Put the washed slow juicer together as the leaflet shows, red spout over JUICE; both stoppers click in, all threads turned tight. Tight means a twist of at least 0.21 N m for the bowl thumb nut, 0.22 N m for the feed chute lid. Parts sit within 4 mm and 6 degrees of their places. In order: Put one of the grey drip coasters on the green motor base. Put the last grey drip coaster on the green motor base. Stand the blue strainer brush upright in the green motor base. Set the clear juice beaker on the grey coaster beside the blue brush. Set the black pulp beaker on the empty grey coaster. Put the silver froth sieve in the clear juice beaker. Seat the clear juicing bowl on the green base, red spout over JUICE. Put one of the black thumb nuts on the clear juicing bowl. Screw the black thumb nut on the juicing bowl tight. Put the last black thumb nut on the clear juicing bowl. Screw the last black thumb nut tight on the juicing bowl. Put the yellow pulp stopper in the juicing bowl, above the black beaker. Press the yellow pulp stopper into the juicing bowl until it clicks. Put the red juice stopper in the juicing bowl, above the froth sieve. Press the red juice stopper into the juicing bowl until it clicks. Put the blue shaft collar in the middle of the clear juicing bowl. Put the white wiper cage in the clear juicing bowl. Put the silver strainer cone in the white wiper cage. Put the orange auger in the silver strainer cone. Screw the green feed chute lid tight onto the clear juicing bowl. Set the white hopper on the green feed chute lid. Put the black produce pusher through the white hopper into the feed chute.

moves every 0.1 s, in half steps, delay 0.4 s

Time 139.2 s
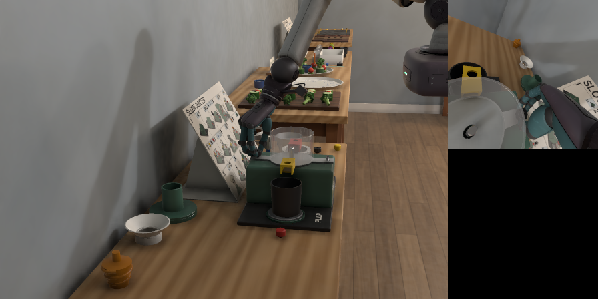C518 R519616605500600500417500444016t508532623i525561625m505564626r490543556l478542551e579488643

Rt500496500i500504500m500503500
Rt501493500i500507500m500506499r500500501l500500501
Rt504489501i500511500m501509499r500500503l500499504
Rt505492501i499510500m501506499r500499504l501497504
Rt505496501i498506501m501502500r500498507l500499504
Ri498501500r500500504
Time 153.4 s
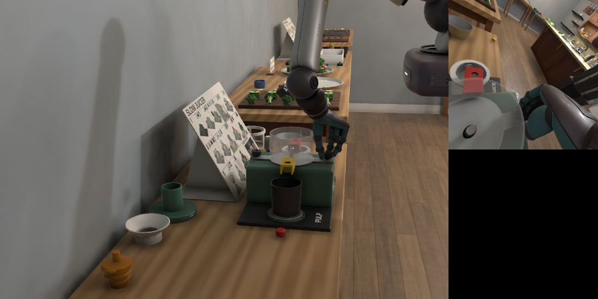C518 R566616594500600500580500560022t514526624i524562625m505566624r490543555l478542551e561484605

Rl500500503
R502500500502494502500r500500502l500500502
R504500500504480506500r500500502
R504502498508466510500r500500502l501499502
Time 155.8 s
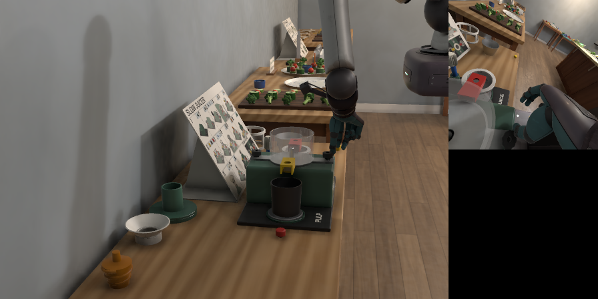C518 R574615602488599507552500586047t514520624i524582625m506582625r490540566l479539560e562480591

R470500515t507494501
R477498527t509497501
R489500534500500500500t509500501
R503498536t509504501
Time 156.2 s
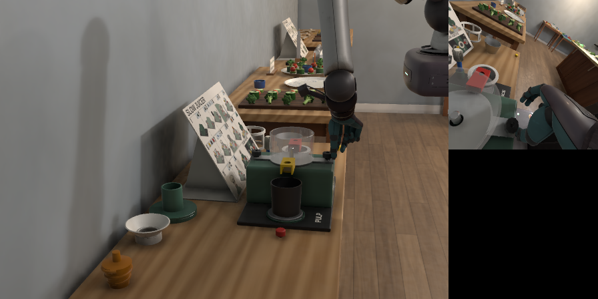C518 R571616598488599507551500586053t507514624i524582625m506582625r490540566l479539560e561480590

R517498533t506507500
R527498525t504509500
R534498515t500510500
R538498503t497510500
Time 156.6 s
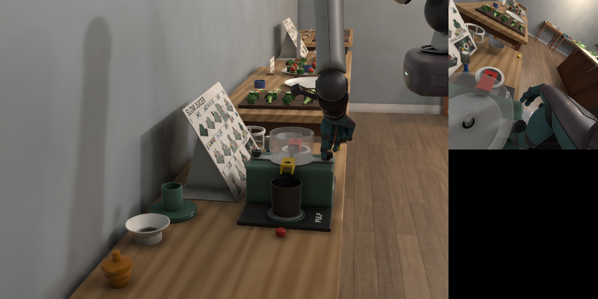C518 R567616600488599507551500586063t513504624i524582625m506582625r490540566l479539560e561480592

R538498489t493509500
R531500477t491505500
R517502467t489500500
R503502464t489495500
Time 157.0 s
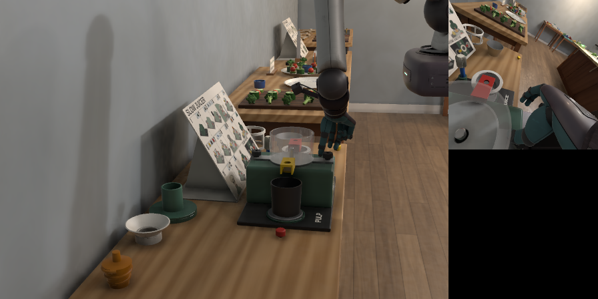C518 R569616604488599507551500586060t523507624i524582625m506582625r490540566l479539560e562480594

R489502466t491491500
R477502475t495488500
R470500487t499487500
R466500499t503488500
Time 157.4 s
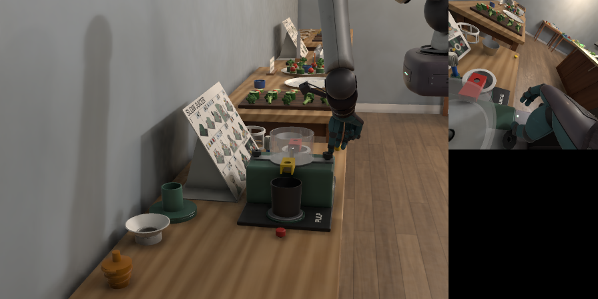C518 R574615602488599507551500586046t519522624i524582625m506582625r490540566l479539560e561480592

R468500515t506491500
R477500527t509495501
R491498534t509499501
R505498534t506502501
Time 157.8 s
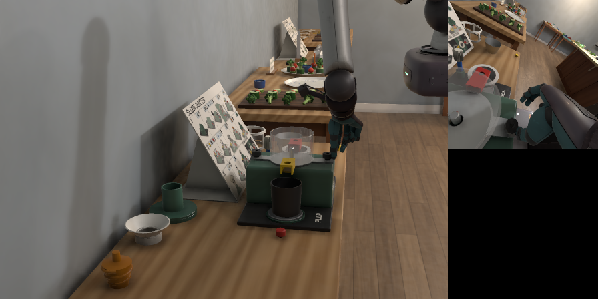C518 R572616598488599507551500586052t507515623i524582625m506582625r490540566l479539560e561480590

R517498531t505506501
R527500523t502508500e502496498
R534500513t499509500
R538498501t497511500
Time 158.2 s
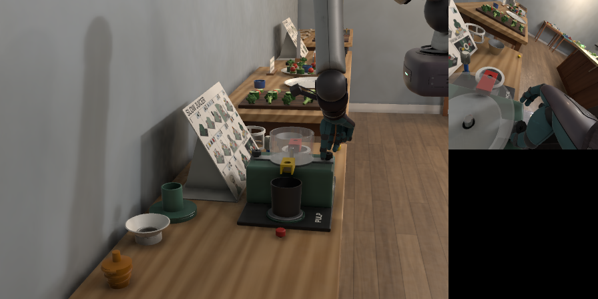C518 R567616600488599507551500586064t513503624i524582625m506582625r490540566l479539560e561480593

R538498487t493510500
R531500475t490506500
R517500465t488501500
R503502464t489496500
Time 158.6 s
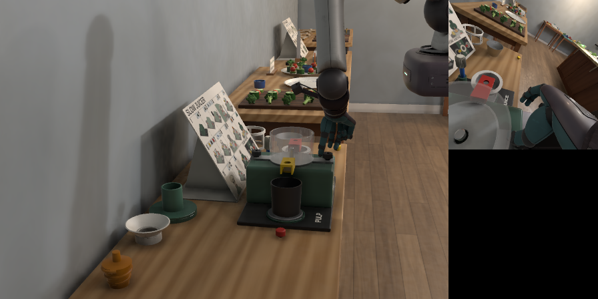C518 R569616605488599507551500586062t523505624i524582625m506582625r490540566l479539560e562480593

R487502466t491492500
R471502467t495489501
R455500463t499488501
R451500464t503489501
